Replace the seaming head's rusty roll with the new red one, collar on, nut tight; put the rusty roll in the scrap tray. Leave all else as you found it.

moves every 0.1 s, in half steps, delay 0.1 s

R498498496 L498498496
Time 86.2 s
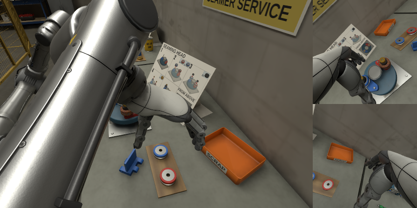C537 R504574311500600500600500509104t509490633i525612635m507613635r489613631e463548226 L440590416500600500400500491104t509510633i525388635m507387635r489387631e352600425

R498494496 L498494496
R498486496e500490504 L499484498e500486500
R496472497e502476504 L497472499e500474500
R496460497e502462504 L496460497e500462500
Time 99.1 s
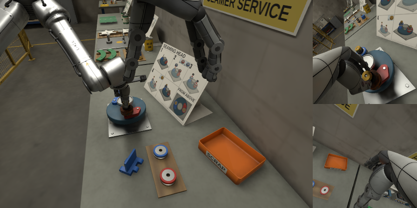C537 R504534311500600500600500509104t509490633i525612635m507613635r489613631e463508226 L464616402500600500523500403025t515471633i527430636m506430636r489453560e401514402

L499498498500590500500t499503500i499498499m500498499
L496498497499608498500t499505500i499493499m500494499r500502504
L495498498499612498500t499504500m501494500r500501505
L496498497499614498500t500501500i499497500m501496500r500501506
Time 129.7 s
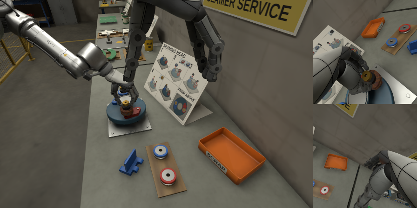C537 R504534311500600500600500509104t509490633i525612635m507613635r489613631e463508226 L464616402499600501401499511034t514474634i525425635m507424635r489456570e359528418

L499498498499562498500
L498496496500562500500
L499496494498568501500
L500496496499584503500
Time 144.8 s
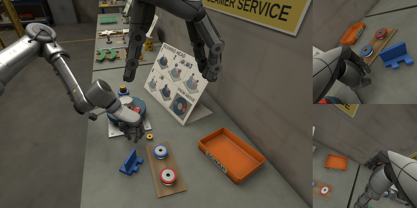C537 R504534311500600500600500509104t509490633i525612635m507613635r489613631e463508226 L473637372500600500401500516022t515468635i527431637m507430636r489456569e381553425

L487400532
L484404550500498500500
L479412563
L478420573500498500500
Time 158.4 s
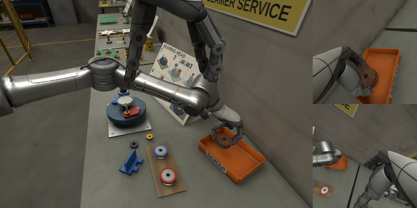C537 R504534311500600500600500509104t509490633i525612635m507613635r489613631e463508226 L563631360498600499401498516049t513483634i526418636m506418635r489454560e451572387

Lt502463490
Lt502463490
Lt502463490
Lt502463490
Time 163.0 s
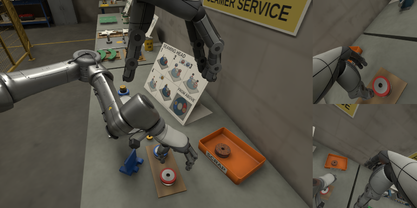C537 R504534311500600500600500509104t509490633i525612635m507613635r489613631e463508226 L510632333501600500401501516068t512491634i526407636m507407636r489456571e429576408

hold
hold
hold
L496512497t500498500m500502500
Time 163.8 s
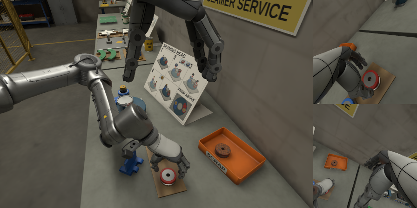C537 R504534311500600500600500509104t509490633i525612635m507613635r489613631e463508226 L507639332500600500401500517063t512488634i526408636m507409635r489456571e429579407

L496524497t499505500m500498500
L498512496
hold
hold
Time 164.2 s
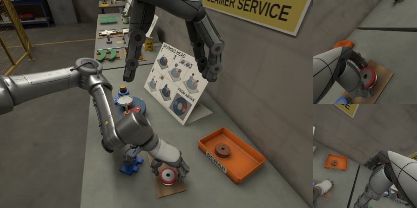C537 R504534311500600500600500509104t509490633i525612635m507613635r489613631e463508226 L507644332500600500401500517064t512489634i526409636m507409635r489456572e428583407

L497498499
hold
hold
L499498498
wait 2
L499498498t500498500i500501500m500502500
L499498498500498500500t501495500i500504500m500505500
hold
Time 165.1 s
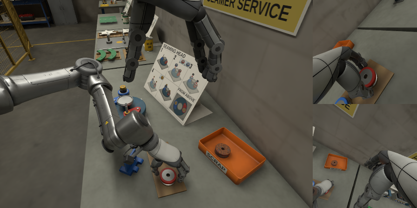C537 R504534311500600500600500509104t509490633i525612635m507613635r489613631e463508226 L507644332500600500401500517063t512489634i526410636m507410635r489456572e428583407

Lt501496500i500505500m500505500
Lt500501500i500505500m500505500
L499498498500502500500i500505500m500505500
Li500506500m500501500
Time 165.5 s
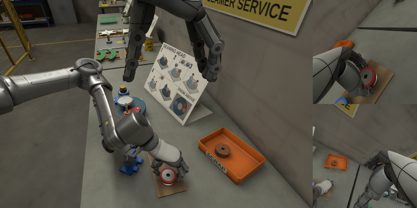C537 R504534311500600500600500509104t509490633i525612635m507613635r489613631e463508226 L507644332500600500401500516055t513486634i526415636m507415635r489456572e428583407

Li500506500m500499500
Lt500492499i500504499m500503499r500500499
Lt502478497i499510498m500510498r500500497
L496494497t503466493i498516496m499516496
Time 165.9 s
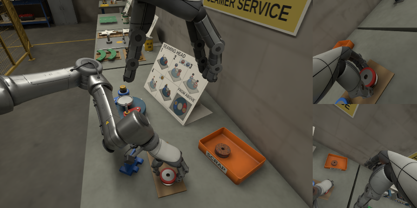C537 R504534311500600500600500509104t509490633i525612635m507613635r489613631e463508226 L507644332500600500401500517052t513486634i526419636m507417635r489456571e428583407

L496474497t503464491i498518495m499517495r500500497
L497448499t503463490i498521495m499519494r500500497
L489424513t503463490r500500497
L476412531t503463490r500500497e472432529
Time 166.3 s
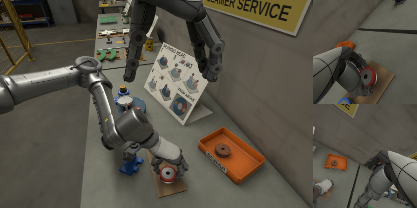C537 R504534311500600500600500509104t509490633i525612635m507613635r489613631e463508226 L507640332500600500401500517049t513484634i526420635m506418635r489456567e428580408

L462422557t503463490r500499497e448432539
L450438577t503463490r500499497e424432548
L443454588t503463490r500499497e407434547
L442458590t503463490r500499497
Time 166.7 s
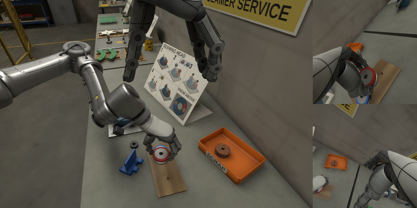C537 R504534311500600500600500509104t509490633i525612635m507613635r489613631e463508226 L499624346500600500401500517049t513484634i527420635m507418635r489455563e411563418

L442458590t503463490
L442460590t503463490r500499499
L442460590t503463490r500499499
L440460591t503463490
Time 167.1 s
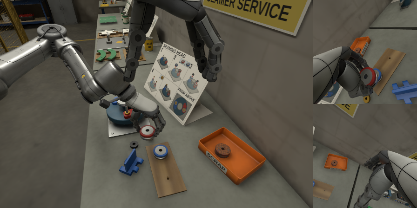C537 R504534311500600500600500509104t509490633i525612635m507613635r489613631e463507226 L487616365500600500401500517049t513484634i527420635m507418635r489454561e388548424

L441458593t503463490
L441458593t503463490
L443460592t502463490
L444464589t502463490
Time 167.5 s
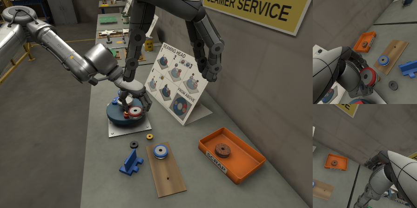C537 R504534311500600500600500509104t509490633i525612635m507613635r489613631e463507226 L474609385500600500401500517049t513484634i527420635m507418635r489454560e367533421

L448484580t502463490
L455504568t502463490e456482485
L473514539t502463490
L490512512t502463490
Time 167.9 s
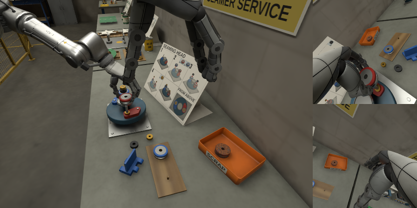C537 R504534311500600500600500509104t509490633i525612635m507613635r489613631e463508226 L464607402500600499401500517049t513484634i527420635m506418635r489454560e356528417

L499506498t502463490
Lt502463490
L497496495t502463490
Lt502463490m500519494
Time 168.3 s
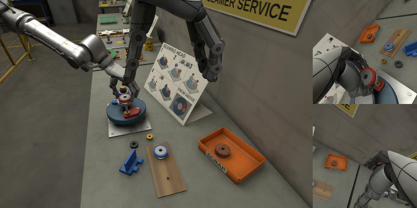C537 R504534311500600500600500509104t509490633i525612635m507613635r489613631e463508226 L464609402499600500401500517049t513484634i527420635m506418635r489454560e357528417

L496494497t502463490
Lt502463490
L500498496t502463490
L499504494t502463490
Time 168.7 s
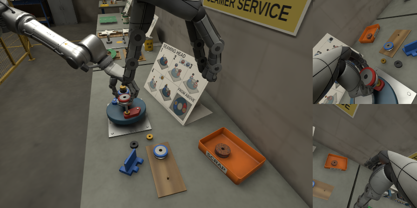C537 R504534311500600500600500509104t509490633i525612635m507613635r489613631e463508226 L464609402500600500401500517049t513484634i527420635m507418635r489454560e357528417

L497506495t502463490
L498506496t502463490
L498506496t502463490
L498508496t502463490
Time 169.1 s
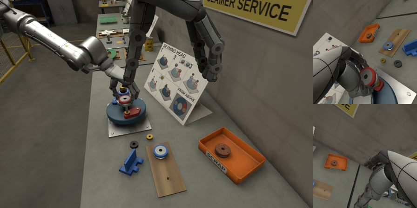C537 R504534311500600500600500509104t509490633i525612635m507613635r489613631e463508226 L464611402499600500401500517049t513484634i527420635m507418635r489454560e357529418

L496506497t502463490
L496506497t502463490
L498506496t502463490
L498506496t502463490
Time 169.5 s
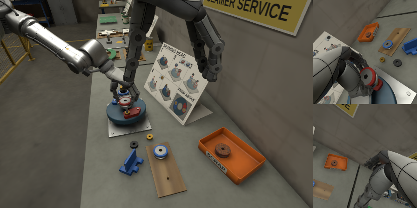C537 R504534311500600500600500509104t509490633i525612635m507613635r489613631e463508226 L464614402499600500401499517049t513484634i527420635m507418635r489454560e358529418

L498506496t502463490
L498506496t502463490
L496506497t502463490
L497506499t502463490
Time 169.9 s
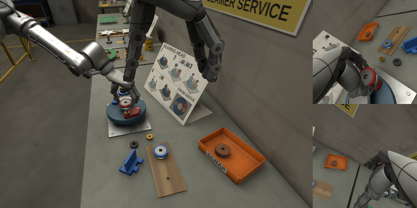C537 R504534311500600500600500509104t509490633i525612635m507613635r489613631e463508226 L464617402499600500401500517049t513484634i527420635m507418635r489454560e359530419

L498506496t502463490
L498506496t502463490
L498506496t502463490
L498506496t502463490
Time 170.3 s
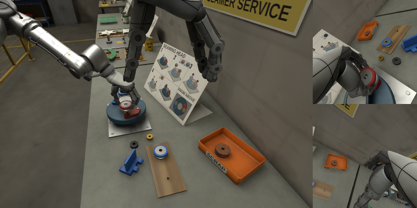C537 R504534311500600500600500509104t509490633i525612635m507613635r489613631e463508226 L464619402499600500401499517049t513484634i527420635m507418635r489454560e360531419

L496506497t502463490
L496506497t502463490
L496506497t502463490
L498506496t502463490
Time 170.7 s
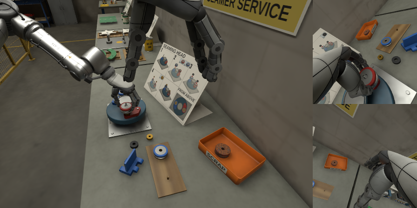C537 R504534311500600500600500509104t509490633i525612635m507613635r489613631e463508226 L464621402499600500401500517049t513484634i527420635m507418635r489454560e361531419

L499506498t502463490
L499506498t502463490
L496502497t502463490i496520495
Lt502463490
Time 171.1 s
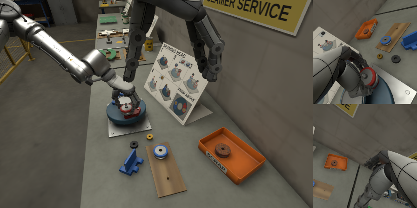C537 R504534311500600500600500509104t509490633i525612635m507613635r489613631e463508226 L464624402499600500401500517049t513484634i527420635m507418635r489454560e362532420

Lt502463490
Lt502463490
L498498496t502470494i498516497m500515496
Lt500488499i499506499m500506499
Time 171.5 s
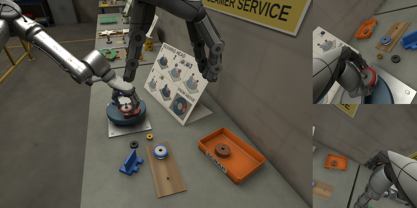C537 R504534311500600500600500509104t509490633i525612635m507613635r489613631e463508226 L464624402500600500401500517049t513484634i526420635m507418635r489454560e362532420

L497496499500498500500t500501500i500499500m500499500
hold
L496498497i500499500
Lt500500499m500500499
L498496496502502499500t500502500i500498500m500498500
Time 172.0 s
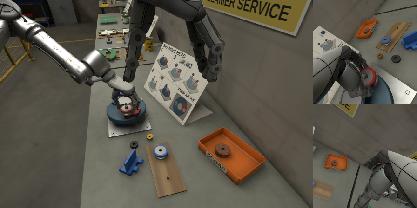C537 R504534311500600500600500509104t509490633i525612635m507613635r489613631e463508226 L464624402499600500401500516054t513486634i526417636m507416635r489454560e362532420

L499480498t499505500i500494500m500494500r500501503
L498460496t499505500i500491500m500492500r500502506
L498446496t500502500i500494500m500495500r500503507
L496440497t500499500r500502507
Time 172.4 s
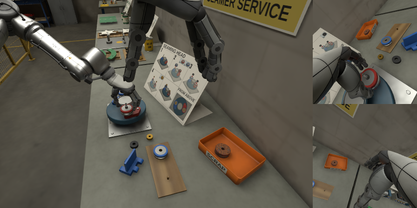C537 R504534311500600500600500509104t509490633i525612635m507613635r489613631e463508226 L464618402500600500401500517065t512491634i526410636m507409635r489455564e359530419

L498430496r500501505
L499422494
L505436472r500500502
L511460449
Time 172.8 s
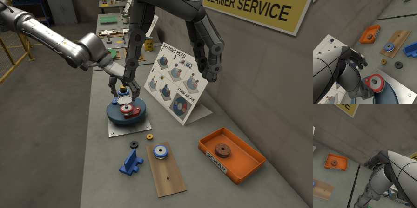C537 R504534311500600500600500509104t509490633i525612635m507613635r489613631e463508226 L464604401500600501401500517065t512490634i526409636m507409635r489457570e356527417

L517502434
L518542431
L516564428
L516568428
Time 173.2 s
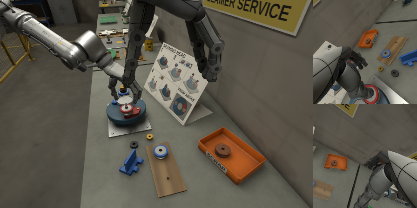C537 R504534311500600500600500509104t509490633i525612635m507613635r489613631e463508226 L468607388499600501401499517064t512489634i526409636m507409635r489457571e364532420

L514570433
L512576442
L508582452
L506584465
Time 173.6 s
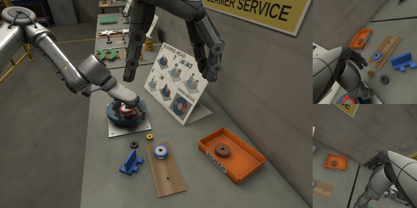C537 R504534311500600500600500509104t509490633i525612635m507613635r489613631e463508226 L471621376499600501401499517064t512489634i526409636m507409635r489457571e374541423

L503574480e538552507
L500560491499500498500
L497534495
hold
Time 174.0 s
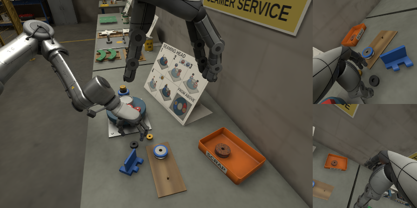C537 R504534311500600500600500509104t509490633i525612635m507613635r489613631e463508226 L472638371500600500401500517064t512489634i526409636m507409635r489457571e382554425

hold
hold
L500506500t500499500i500501500m500501500
L503516501t501495500i500504500m500505500
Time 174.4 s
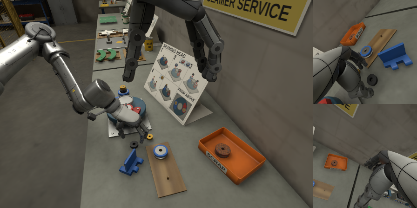C537 R504534311500600500600500509104t509490633i525612635m507613635r489613631e463508226 L472639371500600500401500517064t512489634i526409636m507409635r489457571e382554425

L502522499t501492500i500508500m500508500
L500520500t501495500i500505500m500505500
L499520498t501496500i500505500m500505500
L498520496t501497500i500504500m500504500
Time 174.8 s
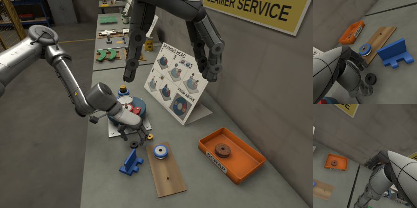C537 R504534311500600500600500509104t509490633i525612635m507613635r489613631e463508226 L473643371500600500401500517052t513483634i526415636m507415635r489457571e383557426

L498520496t501497500
L497518499t500496500i499503500
L499510498t501487498i499507499m499506499r500499497
Lt500501500i500501500m500501500r500499500
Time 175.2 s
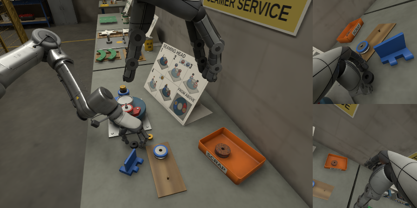C537 R504534311500600500600500509104t509490633i525612635m507613635r489613631e463508226 L473648371500600500401500517043t514479634i525420636m507419635r489457571e384561426

Lt500503500i500498500m500499500r500500501
Lt499506501
Lt500499500i500502500m500502500
Lt501495500i500505500m500505500
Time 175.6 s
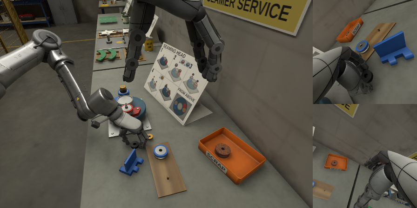C537 R504534311500600500600500509104t509490633i525612635m507613635r489613631e463508226 L473648371500600500401500517043t514479634i525420635m507420635r489457571e384561426

Lt501495500
Lt501496500i500505500m500505500
Lt500497500i500505500m500505500
Lt500497500i500505500m500505500
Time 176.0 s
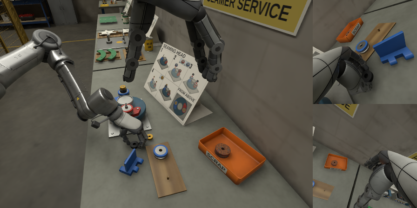C537 R504534311500600500600500509104t509490633i525612635m507613635r489613631e463508226 L473648371500600500401500517032t515474634i525426636m507426635r489457572e384561426

Lt500501500i500506500m500499500
Lt500493499i500503499m500503499r500500499
Lt501484496i499506498m500507497r500500497
Lt502480495i499507497m499509497
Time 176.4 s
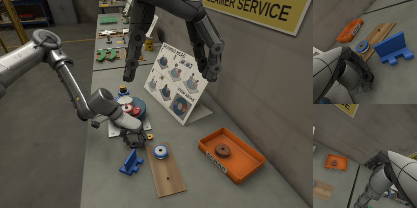C537 R504534311500600500600500509104t509490633i525612635m507613635r489613631e463508226 L473648371500600500401500517030t514474634i526429636m507427635r489457571e384561426

Lt501485497i499506498m499506498r500500497
Lt501485497i499508498m500508498r500500497
Lt501485496r500500497
L497494499t501484496i499509498r500500497
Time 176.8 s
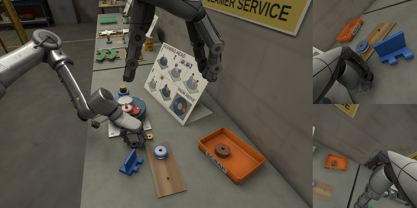C537 R504534311500600500600500509104t509490633i525612635m507613635r489613631e463508226 L473648371500600500401500517028t515472634i526428635m507428635r489456567e384561426

L497474499t501483496r500499497
L499450498t501483496m499509497r500499497
L499430498500498500500t501483496r500499497
L496418500500496500500t501482495i498509497
